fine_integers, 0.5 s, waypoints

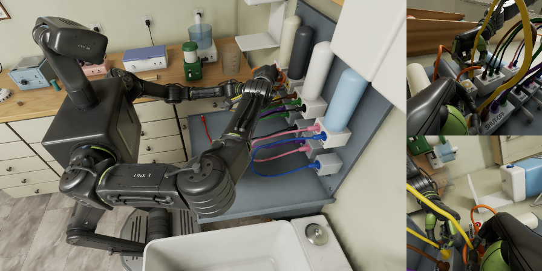R 594 76 223, 59 33 -74, 0 91 41, 0, tips 18 35 107, 19 51 108, 7 45 63, -10 43 55, -22 42 51. L 624 116 136, 69 -68 -23, 1 33 -94, 0, tips 18 -36 107, 19 -51 108, 7 -45 63, -10 -43 55, -22 -42 51. Base. Camera 329 -544 676, 2 70 -72, 99 -12 -9
59409,7580,22323,1716,24635,5248,0,1756,3481,10708,1918,5051,10831,693,4548,6270,-983,4316,5521,-2170,4179,5052,62417,11600,13649,-5630,19992,-14262,0,1804,-3566,10674,1931,-5082,10848,665,-4496,6283,-984,-4310,5534,-2183,-4196,5067,0,0,0

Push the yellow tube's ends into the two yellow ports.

60457,8619,22597,1717,24651,5251,0,1860,4634,10100,2130,4017,10136,688,4511,6234,-1001,4260,5565,-2158,4203,5037,62170,11536,13685,-5611,20005,-14284,8,2019,-5534,9412,2334,-3212,9290,663,-4495,6293,-1017,-4234,5599,-2209,-4187,5102,-18,-4,1
